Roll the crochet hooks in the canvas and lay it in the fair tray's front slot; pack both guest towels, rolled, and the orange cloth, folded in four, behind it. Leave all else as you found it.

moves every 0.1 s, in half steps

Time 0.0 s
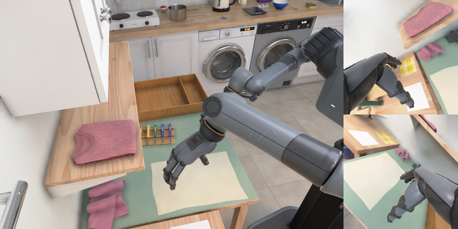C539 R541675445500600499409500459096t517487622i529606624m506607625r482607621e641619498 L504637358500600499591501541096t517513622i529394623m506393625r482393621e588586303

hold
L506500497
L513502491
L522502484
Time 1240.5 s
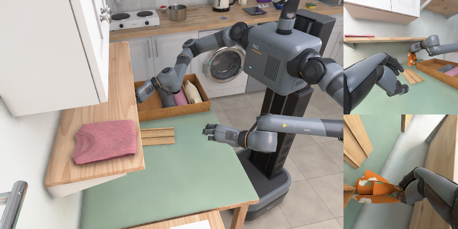C539 R440670491413541529468499405001t517540622i524558624m506558624r486543556e521650583 L534672430467570564591542502038t517480624i526425625m506425625r487460566e659635392

hold
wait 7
R506496497500502500500
R514492495
R521486490500504498500
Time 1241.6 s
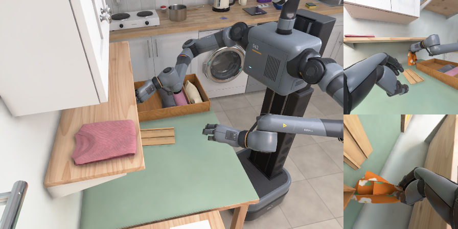C539 R442669490414541530466499406001t517540622i524558624m506558624r486543556e520650583 L534672430467570564591542502038t517480624i526425625m506425625r487460566e659635392

R527482489500504496500
R533478485497504494500
R540476482497506494500
R548472481497508494500
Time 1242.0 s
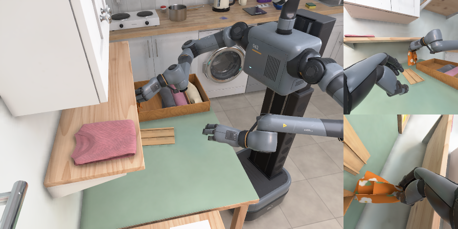C539 R450664487417545533463499407001t517540622i524558624m506558624r486543556e519650580 L534672430467570564591542501038t517480624i526425625m506425625r487460566e659635392

R552470480497508492500
R554472478497508492500
R556476480497510492500
R555482484497510492500
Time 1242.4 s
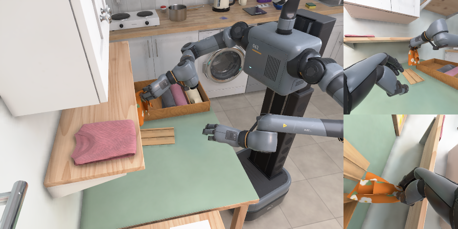C539 R462659483422550537457500410001t517540622i524558624m506558624r486543556e518652574 L534672430467570564591542502038t517480624i526425625m506425625r487460566e659635392

R553484486497508492500e493500473
R555490486497510490500
R555494486495512488500
R555494488491514489500
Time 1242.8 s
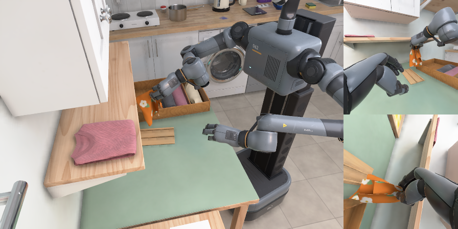C539 R475657480429557541450500413001t517540622i524558624m506558624r486543556e517653568 L534672430467570564591542502038t517480624i526425625m506425625r487460566e659635392

R555494490491516487500
R555494490493516487500
R555496492493514487500
R554496492491514489500
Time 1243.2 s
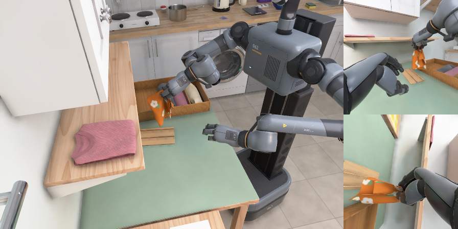C539 R487657478440567544440499420001t517540622i524558624m506558624r486543556e518657559 L534672430467570564591542502038t517480624i526425625m506425625r487460566e659635392

R552496495491514489500
R550494493493512489500e497494472
R546496493493510491500e460420502
R536498500495510490500e452396517
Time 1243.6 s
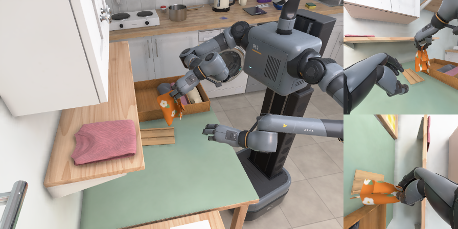C539 R498656477448573545434499425001t517540622i524558624m506558624r486543556e516651555 L534672430467570564591542502038t517480624i526425625m506425625r487460566e659635392

R525500505495510492500e467414513
R520500502495506494500e482442504
R514498501497504494500e490462501
R508498499e496482498
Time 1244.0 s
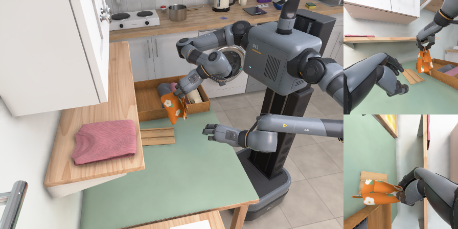C539 R502656478454576545430500428001t517540622i524558624m506558624r486543556e511637556 L534672430467570564591542502038t517480624i526425625m506425625r487460566e659635392

Re498494500
hold
hold
hold
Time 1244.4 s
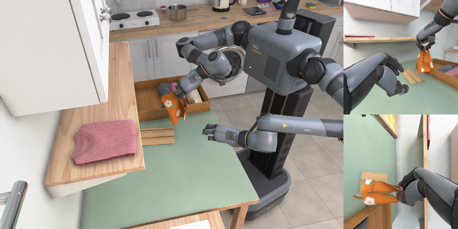C539 R502656477454576545430501428001t517540622i524558624m506558624r486543556e511636556 L534672430467570564591542502038t517480624i526425625m506425625r487460566e659635392

hold
hold
hold
hold
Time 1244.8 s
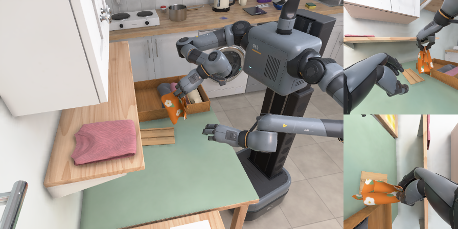C539 R502656477454576545430501428001t517540622i524558624m506558624r486543556e511637556 L534672430467570564591542502038t517480624i526425625m506425625r487460566e659635392

hold
hold
hold
hold
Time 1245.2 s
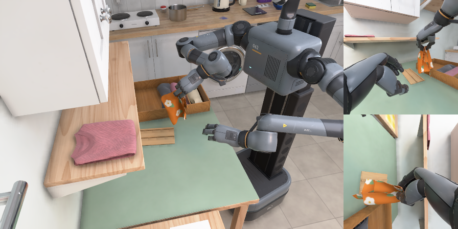C539 R502656477454576545430501428001t517540622i524558624m506558624r486543556e511637556 L534672430467570564591542502038t517480624i526425625m506425625r487460566e659635392

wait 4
Li500501500m500501500
L494502505502502498500
L487504507506504495500
L477506510507506493500
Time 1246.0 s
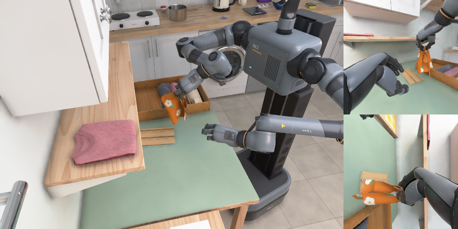C539 R502656477454576545430500428001t517540622i524558624m506558624r486543556e511637556 L533673431469569566591541501038t517481624i526426625m506426625r487460566e657636392

L469506513509508491500t500498500
L462508520513510487500t500499500
L458510524516510484500
L453512529518512482500i500501500m500501500
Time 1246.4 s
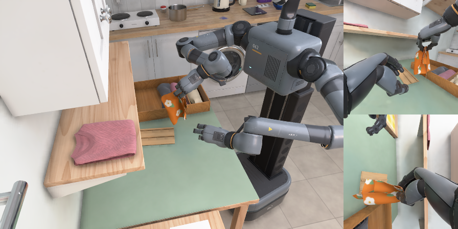C539 R502656477454576545430500428001t517540622i524558624m506558624r486543556e511637556 L525675435480564574595532498037t517480624i526426625m506426625r487460566e645643391

L449512533520516480500t500499500i500501500
L450512537522516480500i500501500m500501500
L454512539522514480500m500501500
L460512540518514482500e429516515
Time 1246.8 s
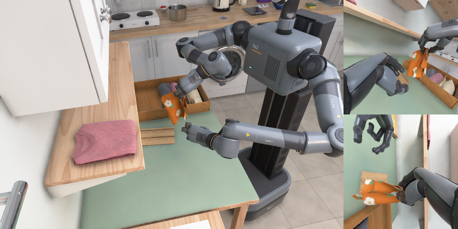C539 R502656477454576545430501428001t517540622i524558624m506558624r486543556e511637556 L515677444499553585598517490035t517479624i526427625m506427625r487460566e628651394

L464512544516512484500e433512517
L465510546514508484500e440514520
L467512548512508485500
L469510545511508487500
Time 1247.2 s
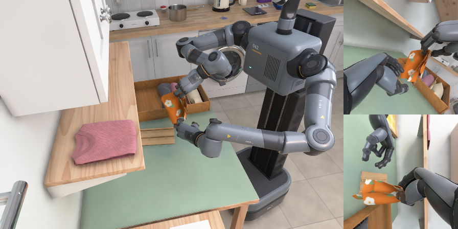C539 R502656477454576545430501428001t517540622i524558624m506558624r486543556e511637556 L507679454512542590598507483035t517479624i526428625m506428625r487460566e614654399

L475510545511508487500
L482510540509506491500
L490510535505502493500
L497510532
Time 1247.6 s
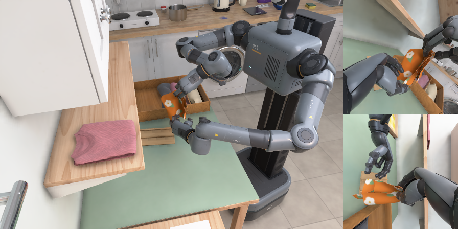C539 R502656477454576545430501428001t517540622i524558624m506558624r486543556e511637556 L503681463520534592598500479035t517479624i526428625m506428625r487460566e606657403

L501508528500500500500
L504508524
L506508521
L508506517
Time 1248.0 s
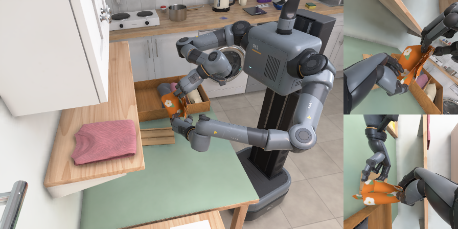C539 R502656477454576545430501428001t517540622i524558624m506558624r486543556e511637556 L504683469520534592598500479035t517479624i526428625m506428625r487460566e606658404

L507506511
L507504507
L507502505
hold
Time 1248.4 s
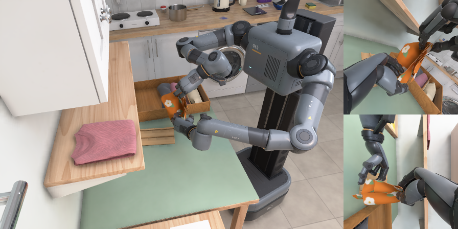C539 R502656477454576545430501428001t517540622i524558624m506558624r486543556e511637556 L506684471520534592598500479035t517479624i526428625m506428625r487460566e607659404

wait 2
Lt500498500
Lt500494499i500502500m500502500r500500499
Lt500497500r500500501
Lt500497500r500500501
Lt500494499i500503499m500503499r500500498
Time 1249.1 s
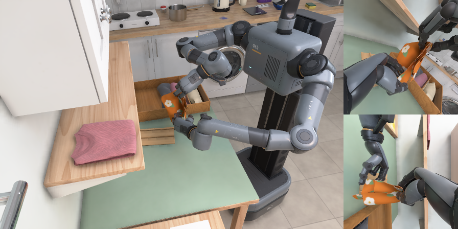C539 R502656477454576545430501428001t517540622i524558624m506558624r486543556e511637556 L506684471520534592598500479029t517475624i526429625m506430625r487460567e607659404

Lt499500500i500501500m500501500r500500499
Lt500497499i500502500m500502500
Lt500502501i500500501r500500501
Lt500499500
Lt500494499i500503499m500503499r500500499
Lt500498500i500505500m500503500r500500501
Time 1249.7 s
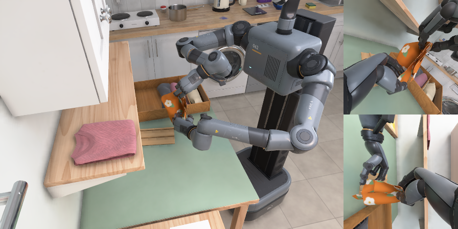C539 R502656477454576545430501428001t517540622i524557624m506558624r486543556e511637556 L506684471520534592598500479022t517471623i525432625m506433624r487460566e607659404

Lt500498500i500503500m500501500r500500501
Lt500502501m500500501
Lt500499500i500501500m500501500
Lt501494498i500503499m500503499r500500498
Lt500499500i500501500m500501500r500499500
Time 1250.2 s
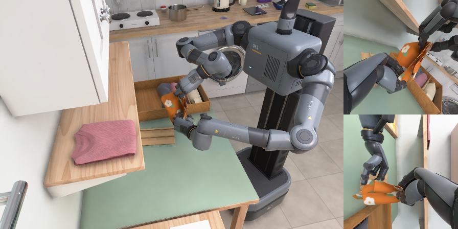C539 R502656477454576545430501428001t517540622i524557624m506558624r486543556e511637556 L506684471520534592598500479014t517467623i525436624m506436624r487460566e607659404

Lt500497500i500502500m500501500r500500499
Lt500494498i500503499m500503499r500500498
Lt500501500i500501500m500501500r500500501
Lt500500501i500501500r500500501
Lt500498500i500502500m500501500r500500499
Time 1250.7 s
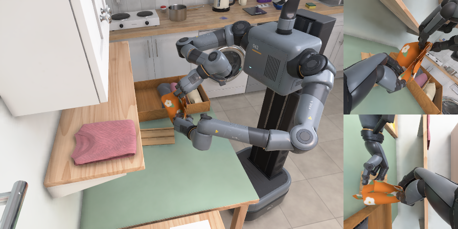C539 R502656477454576545430501428001t517540622i524557624m506558624r486543556e511637556 L506684471520534592598500479012t517466623i525438624m506437624r487460566e607659404

Lt500500501i500502501m500503501r500500501
Lt500498500i500501500m500502500r500500501
Lt500502500m500501500
Lt500501500i500501500
Lt500496499i500503499m500502499r500500499
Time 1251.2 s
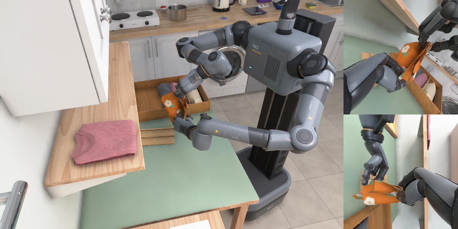C539 R502656477454576545430501428001t517540622i524557624m506558624r486543556e511637556 L506684471520534592598500479009t517465623i525440624m506440624r487460567e607659404

Lt500500501i500501500m500501500r500501500
Lt500499500r500501500
Lt500496499i500502500m500502500r500500499
Lt499500500i500499500m500499500r500499500
Lt500497500i500501500m500501500r500499500
